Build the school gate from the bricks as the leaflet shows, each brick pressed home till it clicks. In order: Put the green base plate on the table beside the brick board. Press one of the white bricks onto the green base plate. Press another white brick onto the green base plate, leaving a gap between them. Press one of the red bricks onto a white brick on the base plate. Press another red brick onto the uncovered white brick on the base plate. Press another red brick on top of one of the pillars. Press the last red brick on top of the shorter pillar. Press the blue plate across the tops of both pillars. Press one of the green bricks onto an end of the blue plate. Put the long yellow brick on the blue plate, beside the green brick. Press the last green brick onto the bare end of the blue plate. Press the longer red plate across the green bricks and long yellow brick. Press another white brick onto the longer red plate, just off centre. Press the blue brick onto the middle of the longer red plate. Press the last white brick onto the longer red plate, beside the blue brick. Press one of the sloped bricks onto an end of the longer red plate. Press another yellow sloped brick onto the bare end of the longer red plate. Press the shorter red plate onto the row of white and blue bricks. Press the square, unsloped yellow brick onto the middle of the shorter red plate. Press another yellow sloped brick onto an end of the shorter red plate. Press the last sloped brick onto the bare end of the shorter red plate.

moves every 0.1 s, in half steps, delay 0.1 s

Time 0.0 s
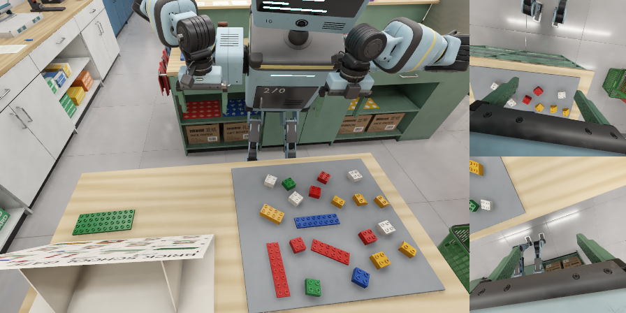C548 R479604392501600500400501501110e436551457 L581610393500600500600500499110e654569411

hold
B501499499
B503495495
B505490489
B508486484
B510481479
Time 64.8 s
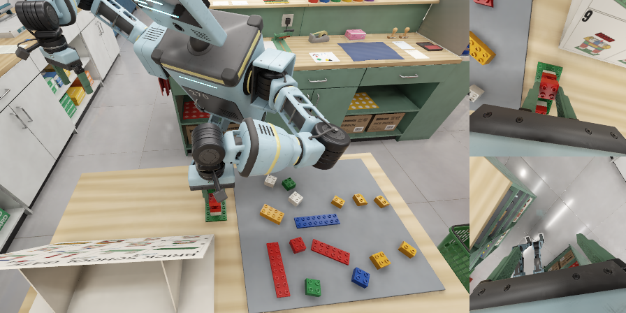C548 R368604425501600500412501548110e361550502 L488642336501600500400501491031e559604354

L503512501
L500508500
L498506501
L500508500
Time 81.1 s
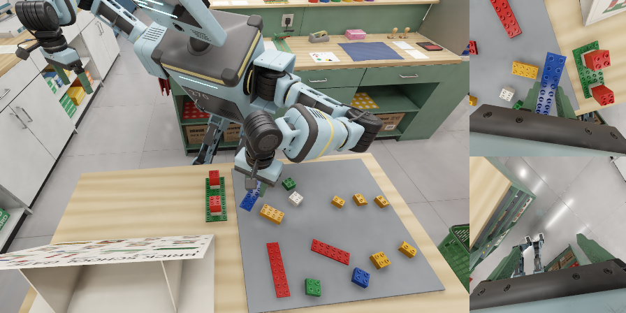C548 R368604425501600500412500548110e361550502 L513636341501600499410501543031e581602364

L428500520500462500500
L428502520500462500500
L430502520500462500500
L436506517500460500500e445494477
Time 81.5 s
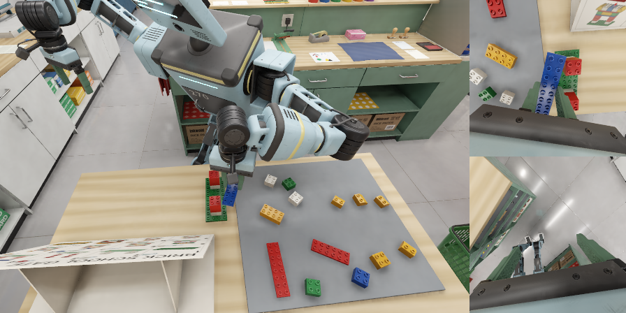C548 R368604425501600500412500548110e361550502 L497636345501600500401501516031e568601357

L448506515500466500500e459490484
L466506512501474502500e470496491
L481502506501484502500
L494502502500492500500
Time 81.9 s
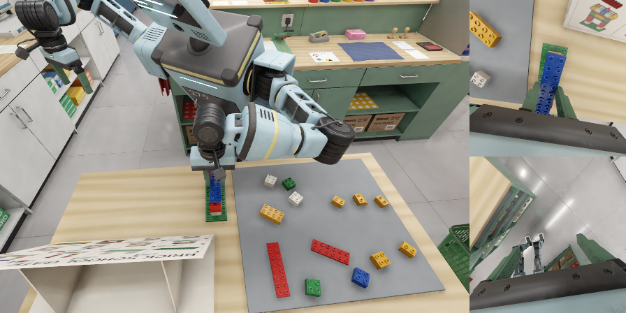C548 R368604425501600500412500548110e361550502 L487637348501600500400501492031e561600355

L498500501
hold
hold
L501506497
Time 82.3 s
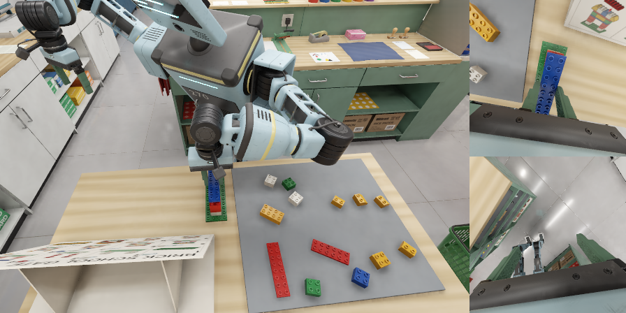C548 R368604425501600500412501548110e361550502 L486638348501600500400501490031e560600355

L501512497
L500512500
L500506500
L500506500
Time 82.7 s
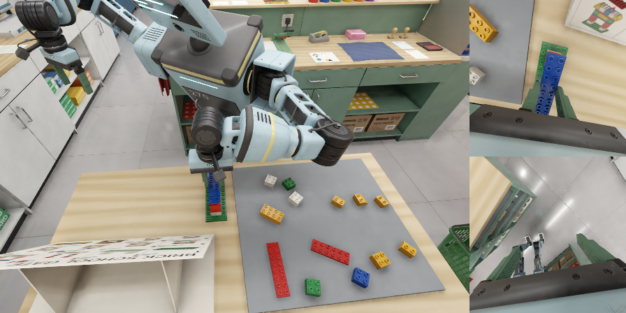C548 R368604425501600500412501548110e361550502 L486640348501600500400501491031e561601355

L500510500
L500512500
L500516500
L500520500
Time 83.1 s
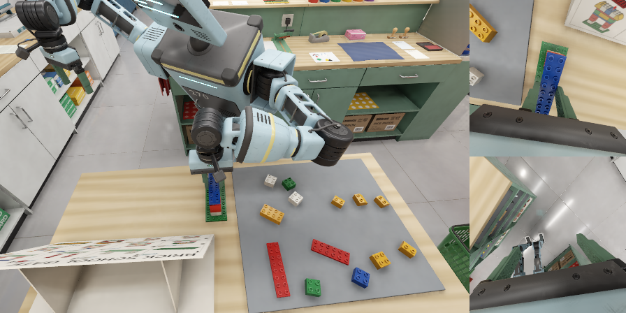C548 R368604425501600500412501548110e361550502 L486640348501600499400501491031e561602355

L500526500
L500530500
L500536500
hold
hold
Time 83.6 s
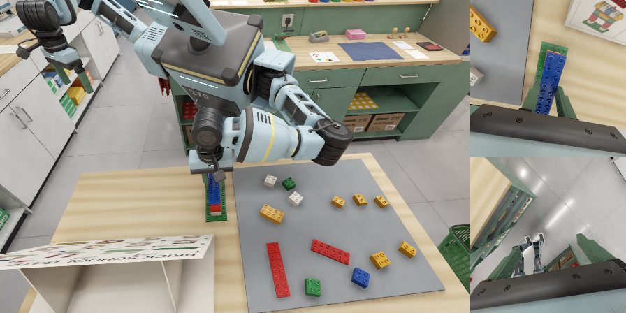C548 R368604425501600500412501548110e361550502 L486640348500600499400500491031e561602355

hold
L500520500
L500504500
L500498500
L500494500
hold
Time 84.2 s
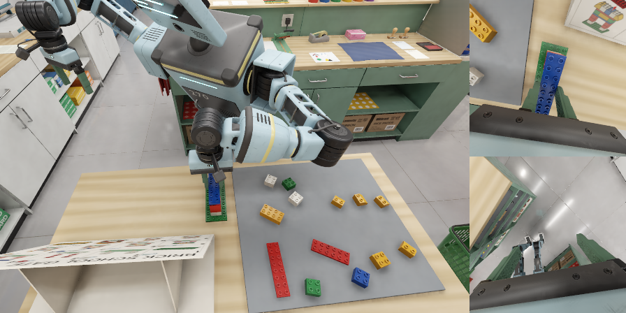C548 R368605424501600500412501548110e361550502 L486640348501600500400501491031e560602355

L500496500
hold
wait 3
L500502500
L500504500
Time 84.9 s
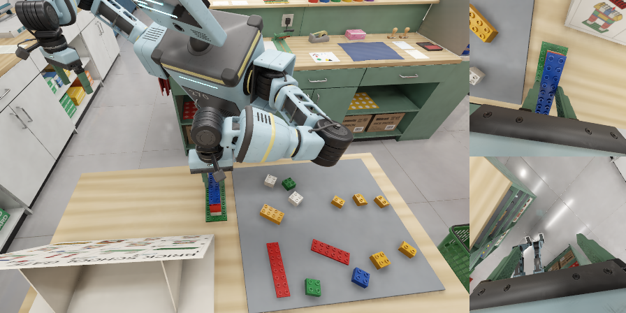C548 R368604425501600500412501548110e361550502 L486639348501600500400501491031e560601355

L502506499
L500508500
L500512500
L500514500
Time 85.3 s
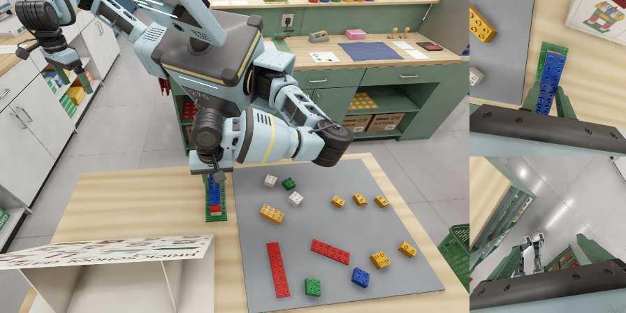C548 R368604425501600500412501548110e361550502 L486641348501600500400501490031e561602355

L500520500
L500524500
L500528500
L500528500
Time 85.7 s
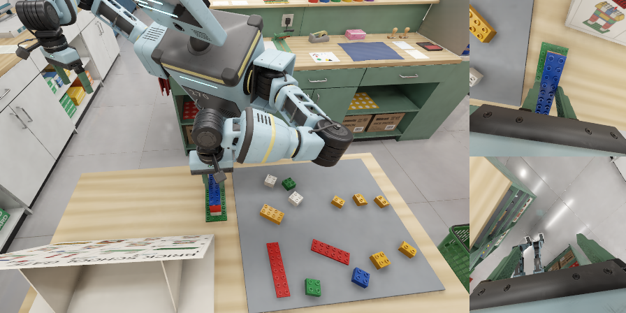C548 R368604425501600500412501548110e361550502 L486641348500600499400500490031e561602355

L500528500
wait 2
L500514500
L500504500502500499510
L500502500
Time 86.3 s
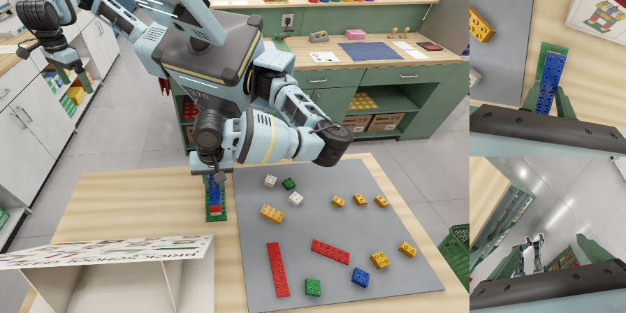C548 R368605425501600500412501548110e361550502 L486641348500600499400500490031e561603355

hold
L501498502
L501496502
L500484500
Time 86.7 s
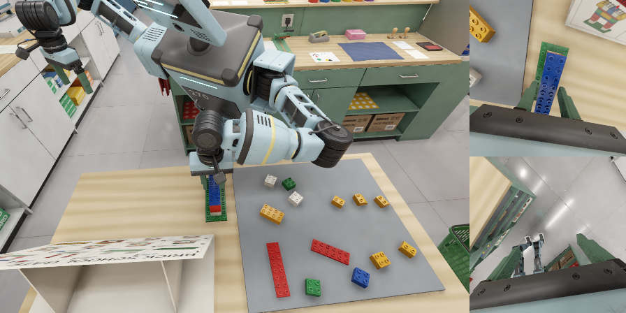C548 R368604425501600500412501548110e361550502 L486641348500600500400500490041e561602355

L503468497
L514450486500502500500e503472503
L528444469500504500500e518462508
L552470447500506500500e536474514
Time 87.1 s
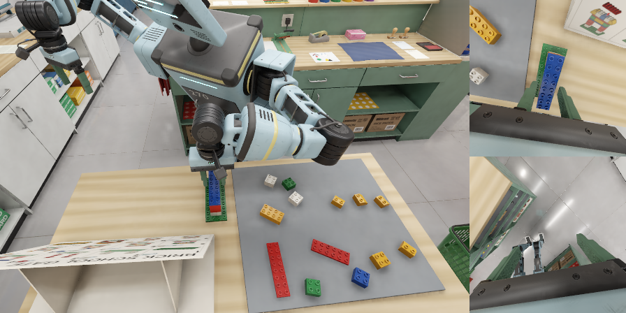C548 R368604425501600500412501548110e361550502 L488633346500600500400500492041e562597356

L568500429500508500500e548498517
L573516420500508500500e546508518
L573518420500508500500e539510517
L572516421500508500500e532508515
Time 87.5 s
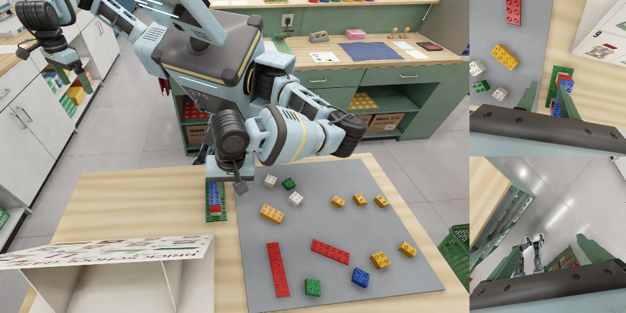C548 R368604424501600500412501548110e361550502 L503633330500600500400500497041e572598360

L572518423500508500500
L572518421498508501500
L573518420498508501500
L572518423498508501500
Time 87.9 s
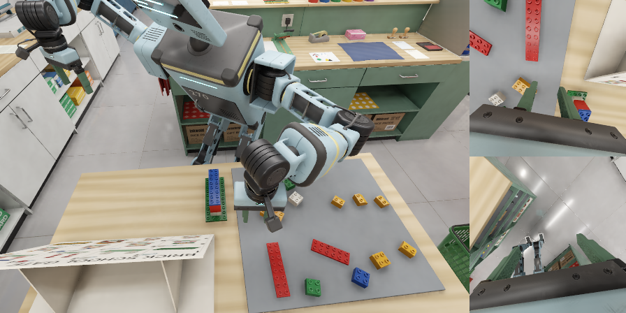C548 R368604425501600500412501548110e361550502 L519637314500600501400500503041e576600362

L572518421497508499500
L572518421497508499500
L570520422500508500500
L567522425500508500500
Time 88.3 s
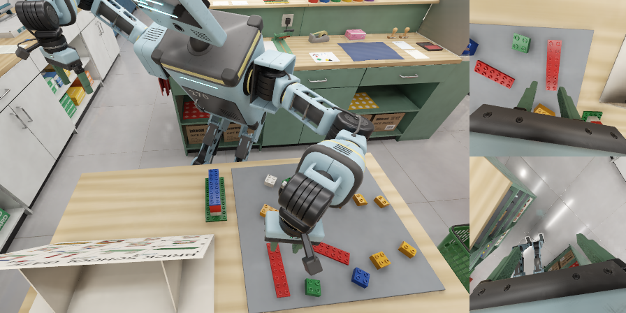C548 R368604425501600500412501548110e361550502 L536641297500600500400500509041e574601361

L557522434497508499500
L542518450497508499500
L527512470
L509506485
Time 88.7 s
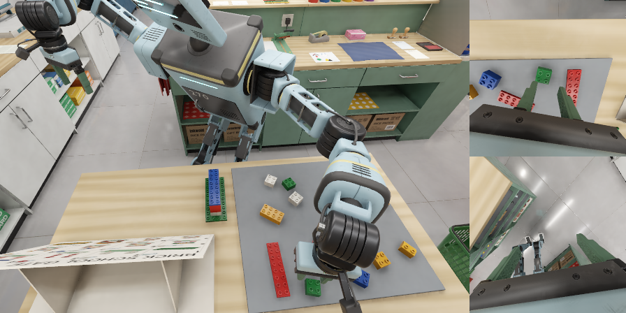C548 R368604424501600500412500548110e361550502 L548645285500600501401500515041e568601358

hold
L499500498
hold
hold
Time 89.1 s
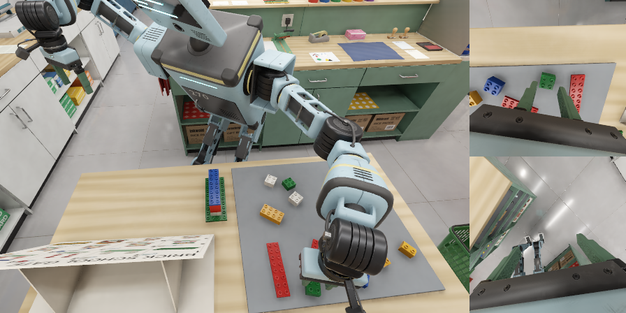C548 R368604425501600500412501548110e361550502 L549645284500600500401500515041e568601357

L500508500
L503518501
L503526501
L500530500
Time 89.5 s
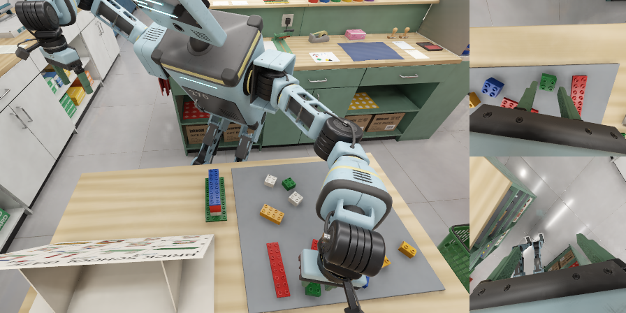C548 R368604425501600500412501548110e361550502 L549649284500600500401500515041e568603358

L500528500
L500524500e503502501
L500516500
L500508500
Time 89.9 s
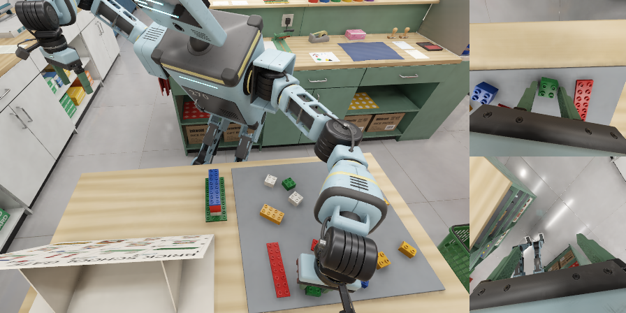C548 R368604425501600500412501548110e361550502 L549654284500600500401500515041e569604358

hold
hold
L500500500500500500460
hold
